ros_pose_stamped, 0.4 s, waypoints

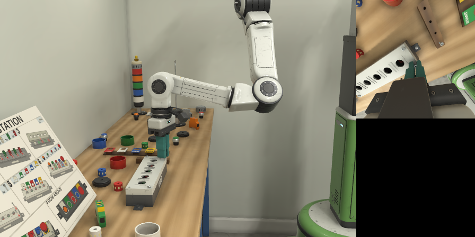R 628 303 65, 0 0 -100, -37 -93 0, 8. Base. Camera 435 1451 459, 12 -97 -23, -99 -12 -3
pose: {position: {x: 0.6284, y: 0.3031, z: 0.0655}, orientation: {x: 0.982, y: -0.188, z: 0.002, w: 0.002}}
gripper: {position: 0.0076}
base: {forward: 0.0000, left: 0.0000, turn_left: 0.000}

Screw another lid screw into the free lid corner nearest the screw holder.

pose: {position: {x: 0.6286, y: 0.3031, z: 0.0652}, orientation: {x: 0.884, y: -0.467, z: 0.001, w: 0.002}}
gripper: {position: 0.0000}
base: {forward: 0.0000, left: 0.0000, turn_left: 0.001}
